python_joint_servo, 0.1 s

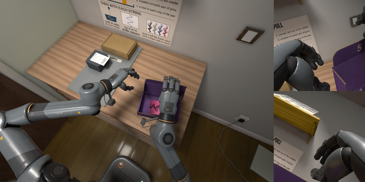R joints 39 19 -39 109 -41 -40 70, 619 63 1152, 88 37 -29, 28 8 96, 19, tips 17 29 123, 25 66 124, 6 65 124, -14 65 121. L joints 23 100 -19 136 40 -37 94, 574 209 1089, 46 -39 -80, -88 -12 -45, 40, tips 17 -18 124, 26 -75 125, 6 -76 125, -15 -76 121. Torso joints 563. Base. Camera 321 5 1636, 36 27 -89, 55 -84 -3
right.servo_j([0.685, 0.329, -0.686, 1.895, -0.721, -0.694, 1.227])
right.gripper.move(0.019)
right.move_thumb(0.017, 0.029, 0.123)
right.move_index(0.025, 0.066, 0.124)
right.move_middle(0.006, 0.065, 0.124)
right.move_ring(-0.014, 0.065, 0.121)
left.servo_j([0.404, 1.745, -0.330, 2.372, 0.691, -0.644, 1.636])
left.gripper.move(0.040)
left.move_thumb(0.017, -0.018, 0.124)
left.move_index(0.026, -0.075, 0.125)
left.move_middle(0.006, -0.076, 0.125)
left.move_ring(-0.015, -0.076, 0.121)
torso.move(0.563)
base.move(0.000, 0.000, 0.000)

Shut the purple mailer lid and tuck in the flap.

right.servo_j([0.689, 0.226, -0.713, 1.767, -1.029, -0.664, 1.404])
right.gripper.move(0.013)
right.move_thumb(0.017, 0.033, 0.122)
right.move_index(0.025, 0.064, 0.124)
right.move_middle(0.006, 0.063, 0.124)
right.move_ring(-0.014, 0.063, 0.121)
left.servo_j([0.312, 1.843, -0.336, 2.298, 0.927, -0.378, 1.471])
left.gripper.move(0.045)
left.move_thumb(0.017, -0.016, 0.124)
left.move_index(0.026, -0.078, 0.125)
left.move_middle(0.006, -0.079, 0.125)
left.move_ring(-0.015, -0.079, 0.121)
